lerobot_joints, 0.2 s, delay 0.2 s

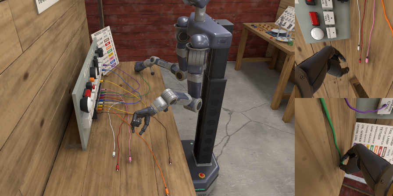R joints 5 -2 45 92 26 -34 -93, 396 -543 833, 16 -75 -64, 98 21 0, 3, tips 15 33 124, 16 58 126, 7 44 66, -10 40 59, -21 40 53. L joints 72 5 -25 114 27 -64 -88, 421 488 971, 33 69 -64, -90 43 0, 12, tips 15 -27 125, 15 -66 125, 6 -44 75, -10 -40 66, -21 -40 59. Torso joints 635. Base. Camera 424 1415 1733, -5 -85 -52, -100 6 0
{"right_j1.pos": 4.5, "right_j2.pos": -2.0, "right_j3.pos": 44.9, "right_j4.pos": 91.6, "right_j5.pos": 26.3, "right_j6.pos": -34.4, "right_j7.pos": -92.7, "right_grip.pos": 3, "right_thumb_x.pos": 15.2, "right_thumb_y.pos": 33.3, "right_thumb_z.pos": 124.1, "right_index_x.pos": 16.1, "right_index_y.pos": 57.6, "right_index_z.pos": 125.5, "right_middle_x.pos": 6.5, "right_middle_y.pos": 44.1, "right_middle_z.pos": 66.2, "right_ring_x.pos": -9.6, "right_ring_y.pos": 40.5, "right_ring_z.pos": 58.9, "right_little_x.pos": -20.8, "right_little_y.pos": 39.6, "right_little_z.pos": 53.0, "left_j1.pos": 71.8, "left_j2.pos": 5.3, "left_j3.pos": -25.1, "left_j4.pos": 113.8, "left_j5.pos": 26.9, "left_j6.pos": -64.3, "left_j7.pos": -88.2, "left_grip.pos": 13, "left_thumb_x.pos": 14.8, "left_thumb_y.pos": -27.4, "left_thumb_z.pos": 124.6, "left_index_x.pos": 15.1, "left_index_y.pos": -65.8, "left_index_z.pos": 125.5, "left_middle_x.pos": 6.3, "left_middle_y.pos": -43.9, "left_middle_z.pos": 74.5, "left_ring_x.pos": -9.7, "left_ring_y.pos": -40.1, "left_ring_z.pos": 65.8, "left_little_x.pos": -21.1, "left_little_y.pos": -39.5, "left_little_z.pos": 59.1, "t1.pos": 635.1, "forward.pos": 0.0, "left.pos": 0.0, "turn_left.pos": 0.0}

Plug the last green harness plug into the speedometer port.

{"right_j1.pos": 5.8, "right_j2.pos": -0.5, "right_j3.pos": 46.2, "right_j4.pos": 95.9, "right_j5.pos": 28.0, "right_j6.pos": -41.5, "right_j7.pos": -96.0, "right_grip.pos": 0, "right_thumb_x.pos": 16.0, "right_thumb_y.pos": 41.2, "right_thumb_z.pos": 121.8, "right_index_x.pos": 17.2, "right_index_y.pos": 50.6, "right_index_z.pos": 123.3, "right_middle_x.pos": 6.5, "right_middle_y.pos": 45.1, "right_middle_z.pos": 64.2, "right_ring_x.pos": -10.5, "right_ring_y.pos": 41.3, "right_ring_z.pos": 58.2, "right_little_x.pos": -20.9, "right_little_y.pos": 40.6, "right_little_z.pos": 52.0, "left_j1.pos": 71.8, "left_j2.pos": 5.3, "left_j3.pos": -25.0, "left_j4.pos": 113.8, "left_j5.pos": 26.9, "left_j6.pos": -64.3, "left_j7.pos": -88.2, "left_grip.pos": 13, "left_thumb_x.pos": 14.5, "left_thumb_y.pos": -27.5, "left_thumb_z.pos": 124.9, "left_index_x.pos": 14.6, "left_index_y.pos": -65.9, "left_index_z.pos": 125.5, "left_middle_x.pos": 6.2, "left_middle_y.pos": -43.7, "left_middle_z.pos": 74.5, "left_ring_x.pos": -9.8, "left_ring_y.pos": -40.0, "left_ring_z.pos": 65.4, "left_little_x.pos": -20.8, "left_little_y.pos": -39.6, "left_little_z.pos": 58.7, "t1.pos": 635.1, "forward.pos": 0.0, "left.pos": 0.0, "turn_left.pos": 0.0}
